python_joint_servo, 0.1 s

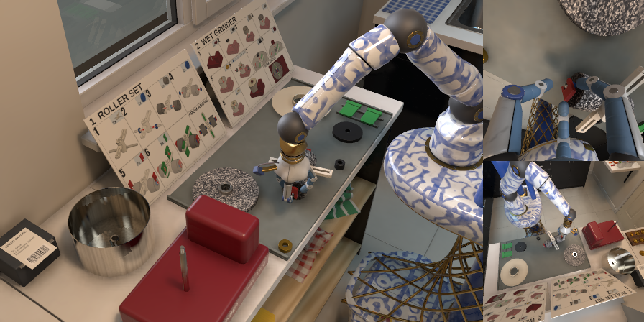R joints -45 40 6 95 -14 52 136, 388 337 928, 2 -17 -99, 23 -96 17, 44, tips 0 -28 146, 27 16 146, -27 15 146. Torso joints 587. Base. Camera -32 1269 1961, 39 -63 -67, -84 -54 1
arm.servo_j([-0.784, 0.702, 0.111, 1.665, -0.244, 0.909, 2.377])
arm.gripper.move(0.044)
arm.move_thumb(0.000, -0.028, 0.146)
arm.move_index(0.027, 0.016, 0.146)
arm.move_middle(-0.027, 0.015, 0.146)
torso.move(0.587)
base.move(0.000, 0.000, 0.000)

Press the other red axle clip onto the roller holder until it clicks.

arm.servo_j([-0.784, 0.689, 0.113, 1.662, -0.241, 0.925, 2.374])
arm.gripper.move(0.043)
arm.move_index(0.027, 0.015, 0.146)
arm.move_middle(-0.026, 0.015, 0.146)
